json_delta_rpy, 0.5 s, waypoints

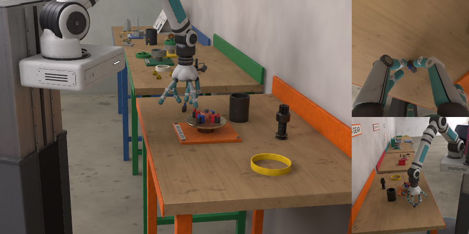R 307 476 44, 0 0 -100, 1 -100 0, 157, tips 0 -26 146, 23 -7 147, 68 94 130, -69 95 129, -23 -8 147. Base. Camera 788 -1283 595, -27 91 -32, 96 29 1

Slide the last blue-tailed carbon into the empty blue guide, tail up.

{"arm": {"position": {"x": 0.8, "y": 0.5, "z": -24.4}, "rotation": {"roll": 0.0, "pitch": 0.0, "yaw": 0.1}, "grip": 1.00, "thumb": {"thumb_x": 0.0, "thumb_y": -0.1, "thumb_z": 0.0}, "index": {"index_x": 0.2, "index_y": 0.1, "index_z": 0.0}, "middle": {"middle_x": 0.6, "middle_y": 0.9, "middle_z": -1.0}, "ring": {"ring_x": -0.1, "ring_y": 0.0, "ring_z": -0.1}, "little": {"little_x": -0.1, "little_y": 0.0, "little_z": 0.0}}}
